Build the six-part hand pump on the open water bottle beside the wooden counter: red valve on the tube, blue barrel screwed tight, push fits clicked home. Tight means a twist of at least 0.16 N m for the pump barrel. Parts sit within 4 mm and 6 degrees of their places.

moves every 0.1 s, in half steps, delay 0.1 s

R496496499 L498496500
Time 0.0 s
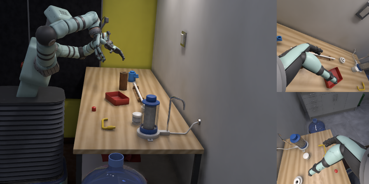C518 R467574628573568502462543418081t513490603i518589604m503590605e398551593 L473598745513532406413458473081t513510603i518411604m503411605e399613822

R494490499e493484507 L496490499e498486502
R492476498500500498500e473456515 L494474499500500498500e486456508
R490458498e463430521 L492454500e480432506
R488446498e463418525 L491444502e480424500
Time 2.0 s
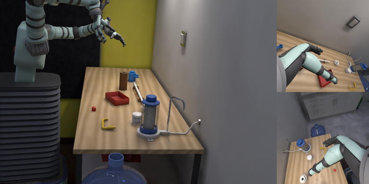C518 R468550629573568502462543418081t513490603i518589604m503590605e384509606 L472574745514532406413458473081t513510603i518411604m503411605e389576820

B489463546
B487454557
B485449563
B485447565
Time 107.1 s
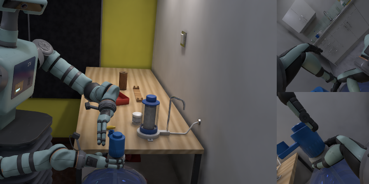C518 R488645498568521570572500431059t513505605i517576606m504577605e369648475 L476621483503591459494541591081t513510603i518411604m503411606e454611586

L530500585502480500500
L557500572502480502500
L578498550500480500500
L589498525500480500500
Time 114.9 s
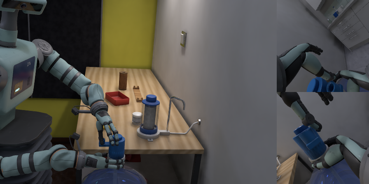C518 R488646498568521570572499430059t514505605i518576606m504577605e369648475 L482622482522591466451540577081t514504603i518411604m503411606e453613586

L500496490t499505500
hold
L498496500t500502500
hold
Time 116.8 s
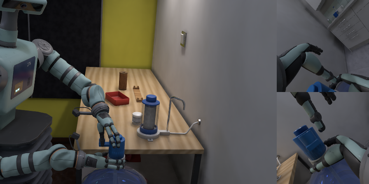C518 R488645497568521570572500431078t513494605i518585606m503584605e369648475 L483622480522591466451541577081t513511603i518411604m503411606e454612583

hold
R491494494 L498470502
R483492484502500500500 L497444507t500497501i500506501m500503500
R468488467 L494434533504502499500t500495501i500508501m500505499
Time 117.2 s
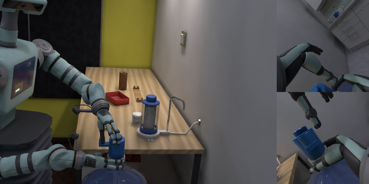C518 R487645496568521570572500431079t513494605i518585606m503585605e368648474 L483618480522591466451541577081t513511603i518411604m503411606e454611583

R456482453500498500500t500499500 L492438562509506498500t500493501i500509501m500507500e527458548
R461478448495490503500 L490448582511508496500t500489500i500511500m500510500
R473474450491480504500i500501500m500501500 L490460594513510494500t500487500i500512500m500512500
R488474457489476506500 L491476600515510495500t499488500i500511500m500512500
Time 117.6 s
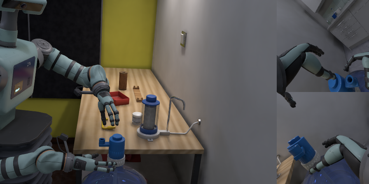C518 R479642486563524574576500435080t513493604i518585606m503585605e362646462 L481606494523593471456537582065t513500604i517425605m503421605e459603592

R499478465488474508500t500499500m500501500 L491490602515510497500t499487500i500512500m500512500
R501482474491478506500 L489508602515510497500t500489500i500505500m500512500
R499484482493484505500 L489522602515510497500t500496500i500505500m500505500
R498488491495490503500 L489532600515510497500t500497500m500504500
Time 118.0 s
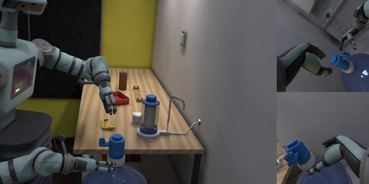C518 R478638479548532581586500449081t513492604i518585606m503586605e366636434 L480606516525595479463529588038t513486605i517436605m503436605e458598613

L490538596515510497500t500498500i500503500
L488544593513510496500t501484497i500511498m500507499
L488546591513510496500t500499500i500501500m500501500e442506580
L490548592513508496500t500502500i500497500
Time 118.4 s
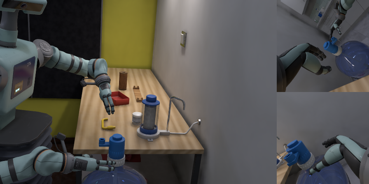C518 R478637478546534582587500452081t513492604i518585606m503586605e368633428 L478615538527595486471522593024t513478604i517444605m503440605e449598633

L491550590513508496500
L491550588515508497500
L489550588513508496500
L489552588513510496500
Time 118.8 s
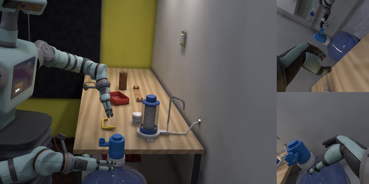C518 R478637478546534582587500451081t513492604i518585606m503586605e368633428 L476627558529595494478513597032t513483604i517438605m503438605e434596649

L490552586513510496500
L490552584513508494500
L490550582513508494500e448478529
L492542572511506498500
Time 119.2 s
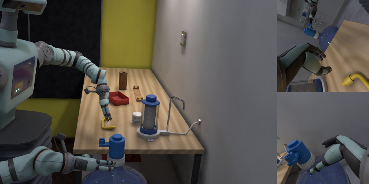C518 R478637478546534582587500451081t513492604i518585606m503586605e368633428 L474639577533595500485505599032t513483604i517438605m503438605e420590659

L494532554509504498500
L496516530
hold
L498498500
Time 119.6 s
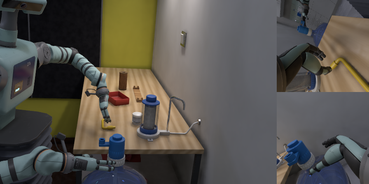C518 R478637478546534582587500451081t513492604i518585606m503586605e368633428 L473645587534594504488500599032t513483604i517438605m503438605e413587663

hold
L498500500
L502512498
L504526499500502500500
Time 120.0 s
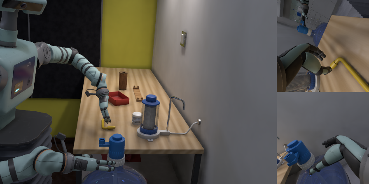C518 R478637478546534582587500451081t513492604i518585606m503586605e368633429 L473646587534594504488500599032t513483604i517438605m503438605e413587663

L504532499
L504536501t500498500i500502500m500502500
L504530501t500497500m500501500
L502520500t501491499i500505499m500503499
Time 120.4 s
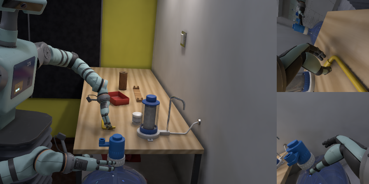C518 R478637478546534582587500451081t513492604i518585606m503586605e368633429 L475655587534594503489500599030t513482604i517440605m503440605e413594661

L500508500t500499500i500501500m500501500
Lt500493498i500504499m500504499
Lt500503501i500499501m500500501
Lt500498501i500503501m500504501
Li500503501m500504500
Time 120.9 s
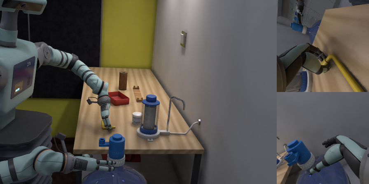C518 R478637478546534582587500451081t513492604i518585606m503586605e368633429 L475656587534594504489500599022t513477603i517443605m503442605e413595661

Lt500496500i500505500m500506500
L498498500t500495500i500506500m500506500
Li500506500m500505500
Lt500499499i500502499m500501499
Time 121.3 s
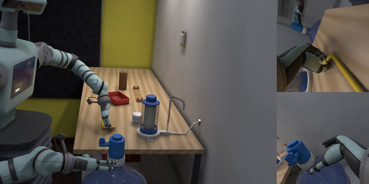C518 R478637478546534582587500451081t513492604i518585606m503586605e368633429 L475656587534594504489500599016t513476605i517447606m503447606e413595661

Lt500491497i500505498m500503498
Lt501484494i500509496m500505497
Lt502480493i500512496m500506497
Lt501487496i500508497m500504498
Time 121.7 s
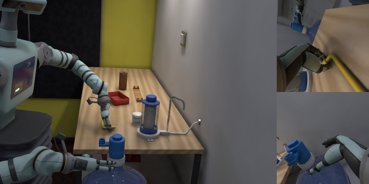C518 R478637478546534582587500451081t513492604i518585606m503586605e368633429 L475656587534594504489500599014t513475604i518448605m503448605e413595661

hold
hold
L498490500
L498480500
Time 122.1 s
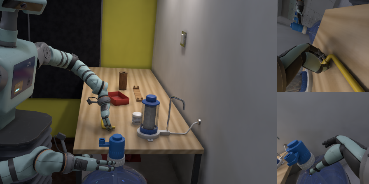C518 R478637478546534582587500451081t513492604i518585606m503586605e368633429 L475656587534594504489500599014t513474604i518448605m503448605e413595661

L500462500
L500440500
L498430498
L498434498t501486496m501505498
